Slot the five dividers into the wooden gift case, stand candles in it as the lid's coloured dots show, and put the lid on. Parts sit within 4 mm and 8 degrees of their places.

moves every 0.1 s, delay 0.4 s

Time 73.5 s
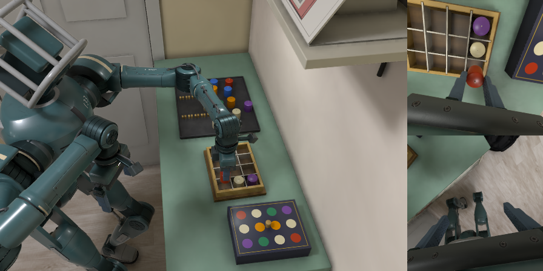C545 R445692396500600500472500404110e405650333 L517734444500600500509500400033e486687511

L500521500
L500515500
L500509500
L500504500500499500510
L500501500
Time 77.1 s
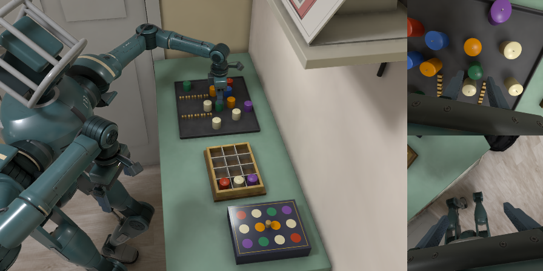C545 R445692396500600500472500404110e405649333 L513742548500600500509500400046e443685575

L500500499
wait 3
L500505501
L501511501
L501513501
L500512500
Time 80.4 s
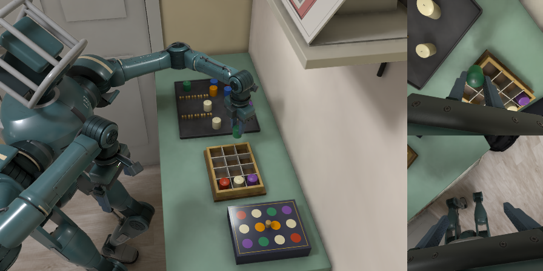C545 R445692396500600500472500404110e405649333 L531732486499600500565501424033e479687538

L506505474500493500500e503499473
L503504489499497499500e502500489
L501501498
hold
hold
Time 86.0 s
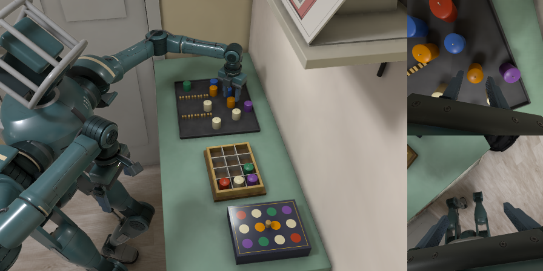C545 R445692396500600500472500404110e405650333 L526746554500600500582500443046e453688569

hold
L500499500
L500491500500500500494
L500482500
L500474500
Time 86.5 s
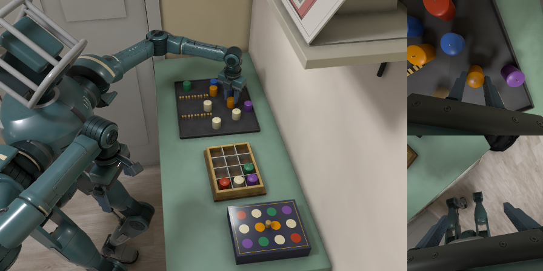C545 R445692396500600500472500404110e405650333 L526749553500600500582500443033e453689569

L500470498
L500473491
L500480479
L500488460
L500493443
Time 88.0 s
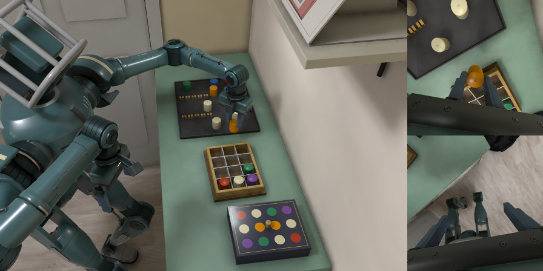C545 R445692396500600500472500404110e405649333 L526731493500600501582501443033e475687546

L499504455
L499505472
L500503489
L500501497
hold
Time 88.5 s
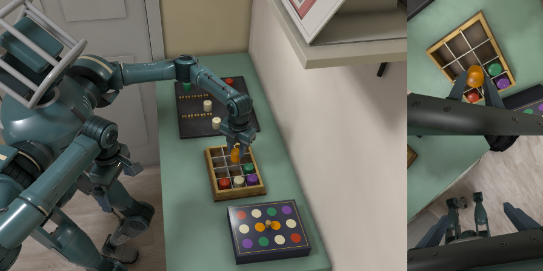C545 R445692396500600500472500404110e405650333 L526732462500600500582501443033e483688525

hold
L499507501
L499514501
L499520500
L500522500
L500521500e499506501
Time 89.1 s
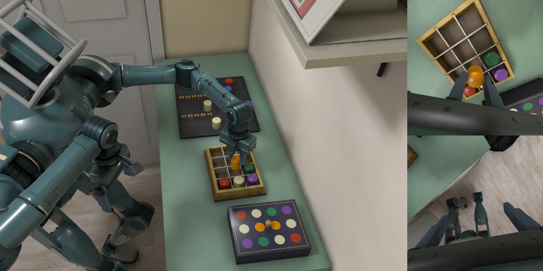C545 R445692396500600500472500404110e405650333 L526733457500600500582500443033e485688519

L500515500
L500508500
L500504500500500500510
hold
hold
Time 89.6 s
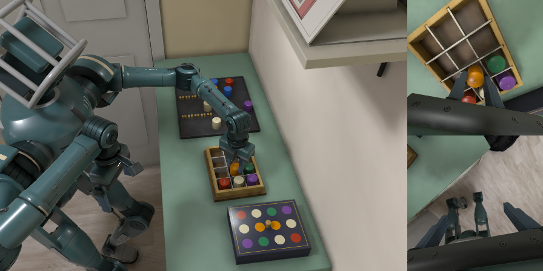C545 R445692396500600500472500404110e405650333 L526744458500600500582500443033e484693520

hold
hold
L500501500
L500499500
L500490500
L500481501
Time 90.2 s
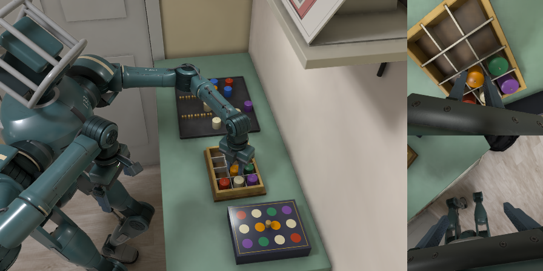C545 R445692396500600500472500404110e405650333 L526746458500600500582500443035e484694520

L498483509
L495489520500500500503
L492493539
L488496555
L486498562e478496556
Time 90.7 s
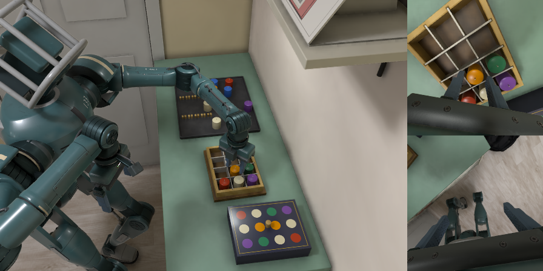C545 R445692396500600500472500404110e405650333 L525741458500600500582500443043e484691521

L486500563
L486500562
L486501563
L486502563
L487505559
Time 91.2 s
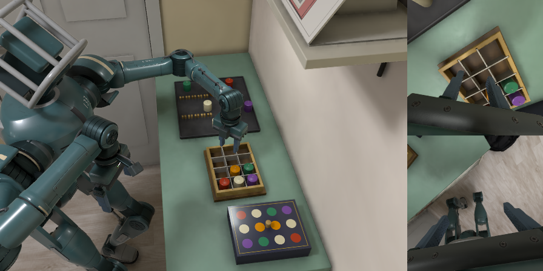C545 R445692396500600500472500404110e405650333 L519738484501600500582499443046e474690547

L490507543
L494508526
L498506512
hold
hold
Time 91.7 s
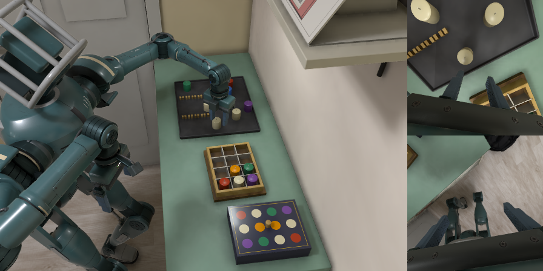C545 R445692396500600500472500404110e405650333 L511740517500600500582500443046e454688568

hold
hold
L501505500
L501510500
L501513500
L501512500
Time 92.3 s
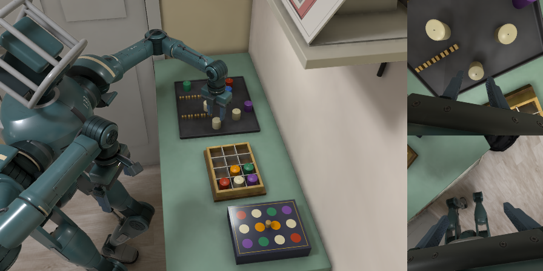C545 R445692396500600500472500404110e405650333 L510742522500600500582500443046e452688570

L500509500
L500506500500500500483
L500503500
hold
hold
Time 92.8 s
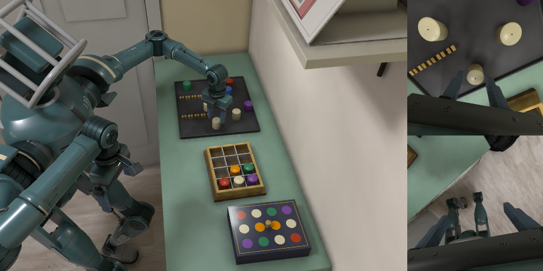C545 R445692396500600500472500404110e405650333 L510747522500600500582500443046e453689569

L500499500
L500492500500500500494
L500482500
L500473500
L500470498
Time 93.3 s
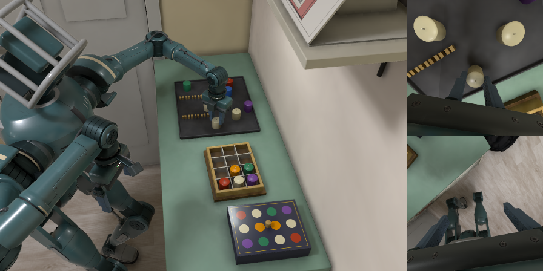C545 R445692396500600500472500404110e405650333 L510748522500600500582500443033e453690569

L501474490e507492496
L501480479
L502487461
L502493443
L502497436
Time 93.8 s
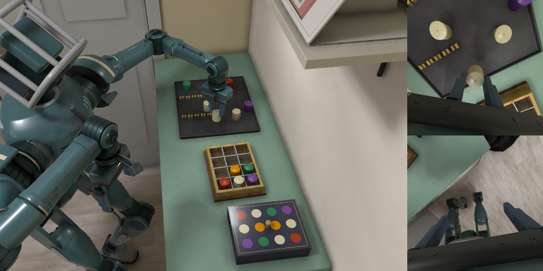C545 R445692396500600500472500404110e405650333 L510735520500600500582500443033e454687569

L502499435
L502501435
L503501436
L503502436e524499449
L502503440
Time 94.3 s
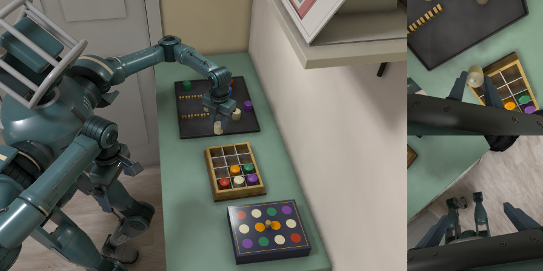C545 R445692396500600500472500404110e405650333 L512731491499600501582501443033e471688552

L501504455
L501505473
L500503488
hold
hold
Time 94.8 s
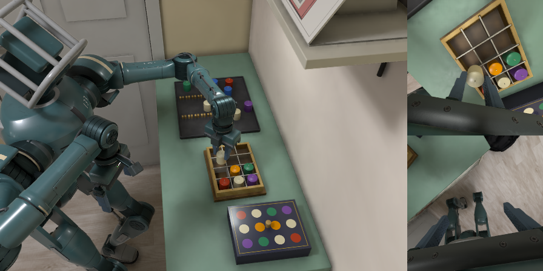C545 R445692396500600500472500404110e405650333 L514732460499600501582501443033e482688529

hold
L500506501
L500513502
L500520502
L500524501
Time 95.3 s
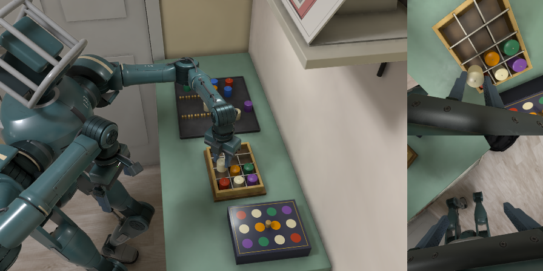C545 R445692396500600500472500404110e405650333 L514733455500600500582500443033e484689523

L500521500
L500515500
L500509500
L500505500500500500510
hold
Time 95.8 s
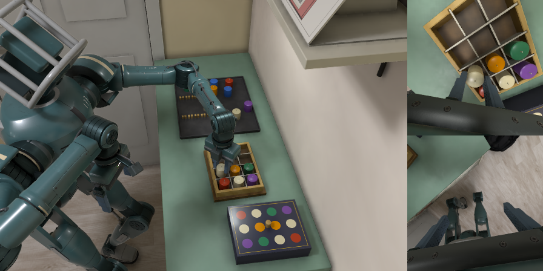C545 R445692396500600500472500404110e405650333 L514744456500600500582500443033e483694524

hold
hold
L500498500
L500489500
L500481501e501489502
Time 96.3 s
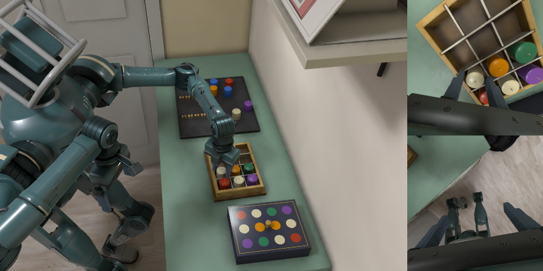C545 R445692396500600500472500404110e405650333 L514746456500600500582500443043e483695524

L502483509e500489507
L505489520500500500503
L509494538
L513496555
L515499562
L515500563e481495540
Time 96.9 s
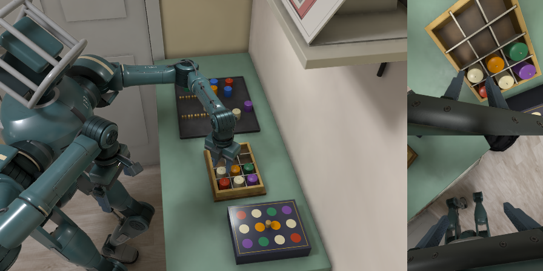C545 R445692396500600500472500404110e405650333 L514740457500600500582500443043e483692525

L515501563e481494535
L515500563e480495532
L514500562
L515500563
L515503562
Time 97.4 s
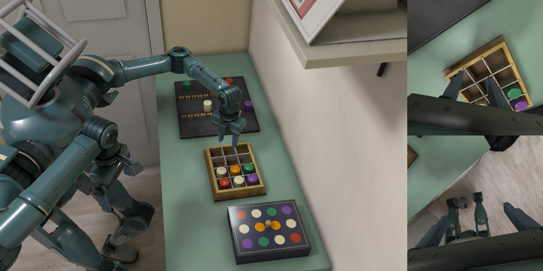C545 R445692396500600500472500404110e405650333 L521738490500600500582500443046e472690549

L514505559
L510507543
L506508527
L503506512
L501502503
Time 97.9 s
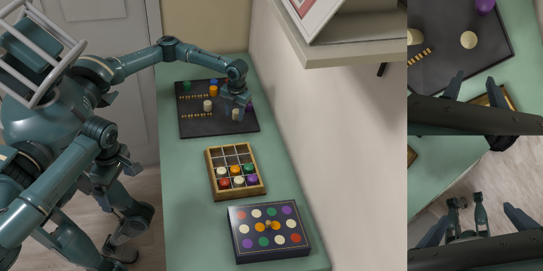C545 R445692396500600500472500404110e405650333 L529739524500600499582500443046e463689561

hold
hold
hold
hold
L500500499
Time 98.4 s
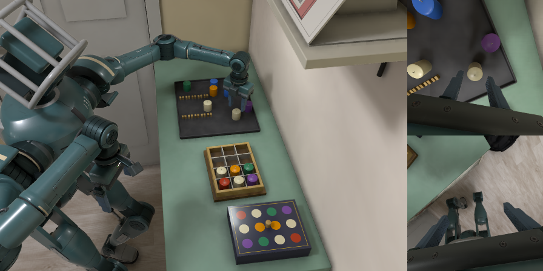C545 R445692396500600500472500404110e405650333 L531742535500600499582500443046e461689562

hold
L500500499
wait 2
L500505500
L500510500
L500513500
L499512500
L500510500
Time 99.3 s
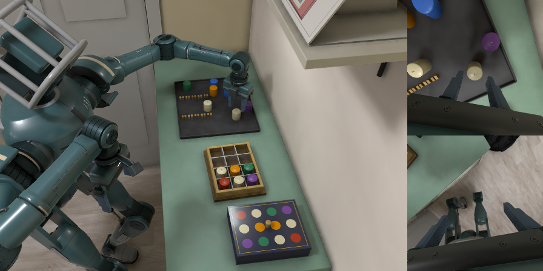C545 R445692396500600500472500404110e405650333 L531743534500600500582500443046e461690562

L500507501501500500483
hold
hold
hold
L500498500
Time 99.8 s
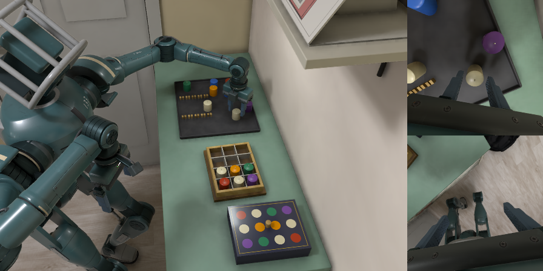C545 R445692396500600500472500404110e405650333 L531748534500600500582500443046e461691562

L500491500500500500494
L500482500e500490501
L500474500e500488501
L500470498e500492500
L500474491
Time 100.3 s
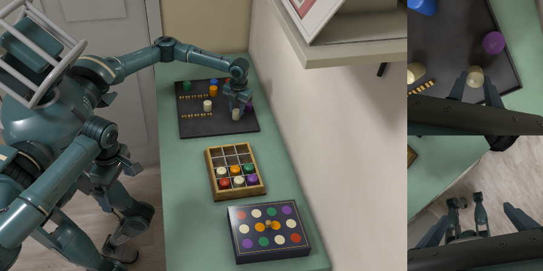C545 R445692396500600500472500404110e405650333 L531748535500600500582500443033e461691562

L501481480
L503487462
L504492446
L503497440
L503500439499500500500e522499469
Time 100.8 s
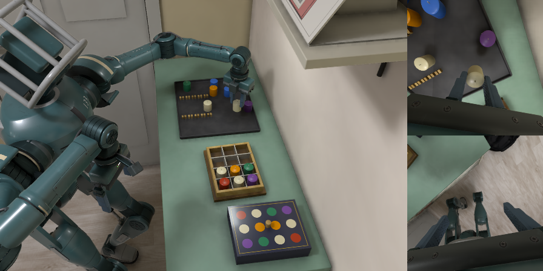C545 R445692396500600500472500404110e405650333 L531734530500600500582500443033e463687561

L503501439
L503500440
L503501440
L503503443
L502505457
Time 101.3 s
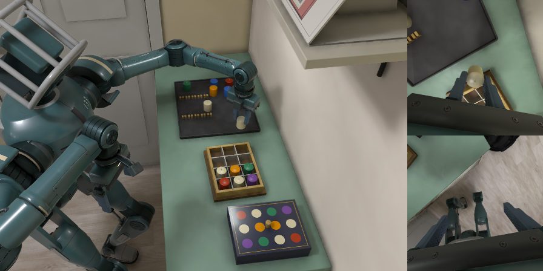C545 R445693396500600500472500404110e405650333 L533732502500600500582500443033e473687548

L501505474
L501503489
hold
L500500500
hold
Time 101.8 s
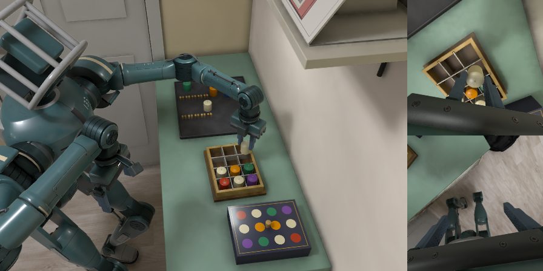C545 R445692396500600500472500404110e405650333 L535733472500600500582500443033e483688525

L500501500
L500506500
L500513500
L500520500
L500523500e498507502
L500520500
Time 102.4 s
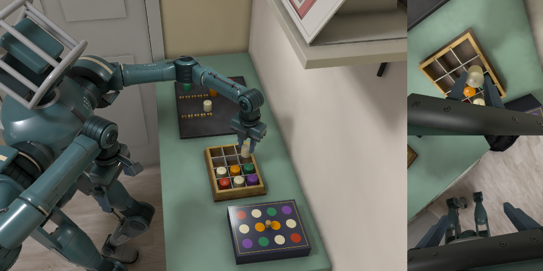C545 R445692396500600500472500404110e405650333 L535734472500600500582500443033e483688525

L500515500
L500510500
L499505500500500500510
L499501500500500500509
L500501500
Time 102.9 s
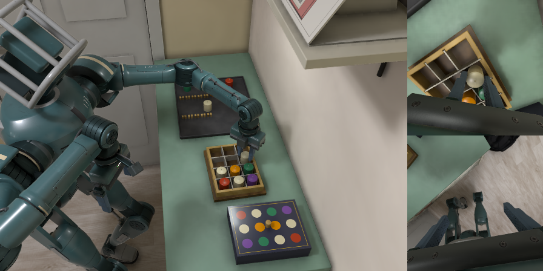C545 R445692396500600500472500404110e405650333 L536745471500600500582500443033e483693525

hold
L500498500
L500489500
L500481501
L498483508
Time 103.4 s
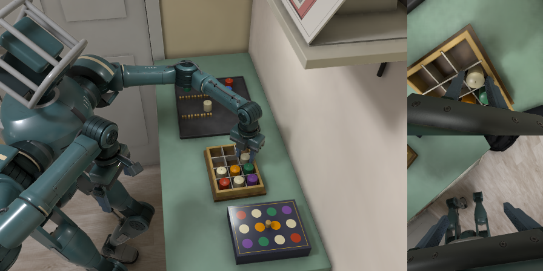C545 R445692396500600500472500404110e405650333 L535746472500600500582500443042e483693525

L495489519500500500504
L491494538
L487496553
L485498559e477496550
L485500560e473495548
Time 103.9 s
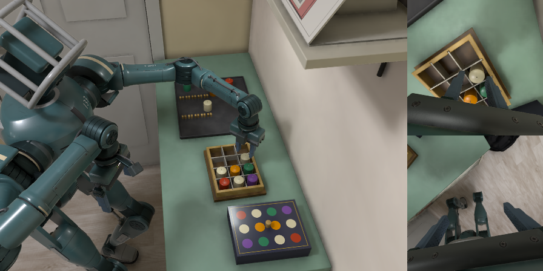C545 R445692396500600500472500404110e405650333 L534739475500600500582500443042e482691529

L485500560e471495544
L485500559
L485499560
L485500560
L485500559
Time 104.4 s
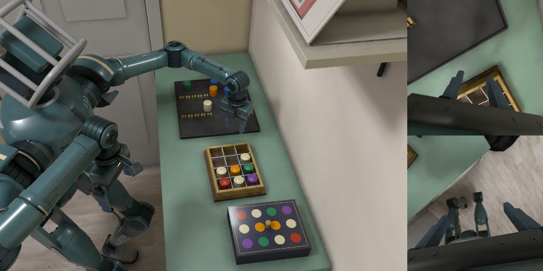C545 R445693396500600500472500404110e405650333 L526739507500600500582500443046e468689555

L485500560
L485500560
L485500560501500500500
L485502560
L485505557
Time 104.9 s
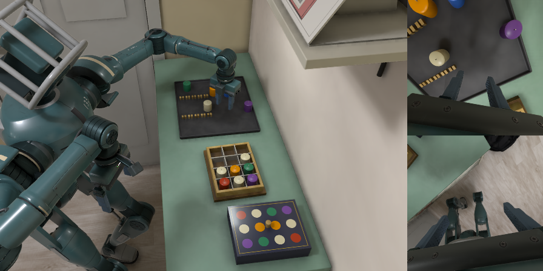C545 R445692396500600500472500404110e405650333 L516738540500600500582500443046e449687572

L489507543
L493508526
L497506512
hold
hold
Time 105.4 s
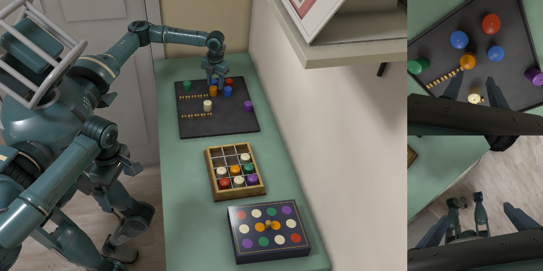C545 R445692396500600500472500404110e405650333 L508740569500600500582500443046e435684579

hold
L501505498
L502511498
L501513499
L500512500
L500509500
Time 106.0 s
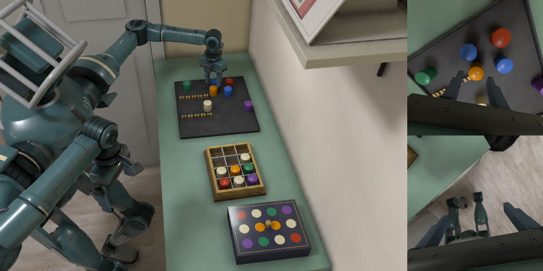C545 R445692396500600500472500404110e405650333 L507742573500600500582500443046e433684580

L500506500500500500483
L500503500
hold
hold
L500499500
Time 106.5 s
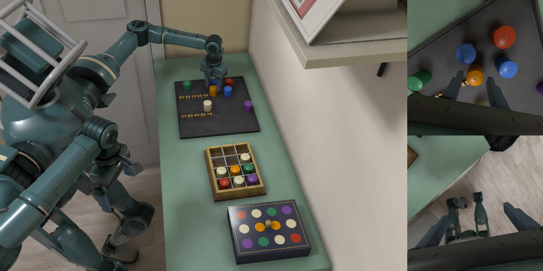C545 R445692396500600500472500404110e405650333 L508748573500600500582500443046e434684579

L500492500500500500494
L500482500
L500474499
L501470498
L502474491
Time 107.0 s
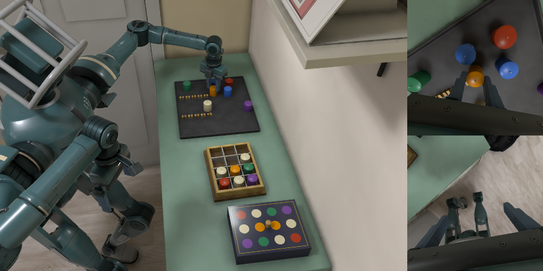C545 R445692396500600500472500404110e405650333 L508747573500600500582500443033e434684579

L503481480
L506487462
L508492447
L508497440e524502490
L508500438e527502487
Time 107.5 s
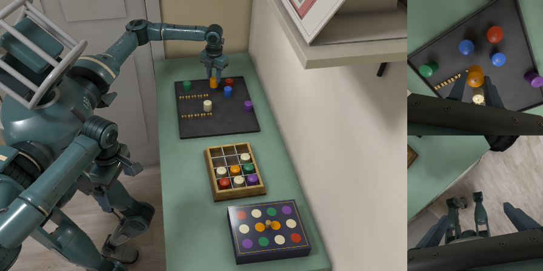C545 R445692396500600500472500404110e405650333 L508734568500600500582500443033e434683579

L508501440499500500500e529503484
L508501439
L508500439
L508500439
L508500439
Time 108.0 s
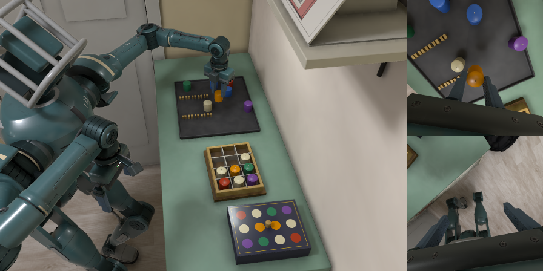C545 R445693396500600500472500404110e405650333 L513732536500600501582500443033e448685572

L508500439
L508500439e531501461
L508501440e528499459
L508502439
L508503443
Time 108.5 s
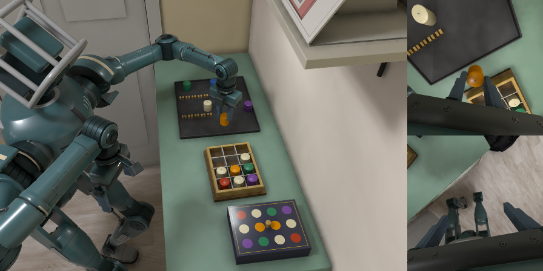C545 R445692396500600500472500404110e405650333 L518731503500600501582501443033e468688556

L506504458
L503505474
L502503489
L501501497
hold
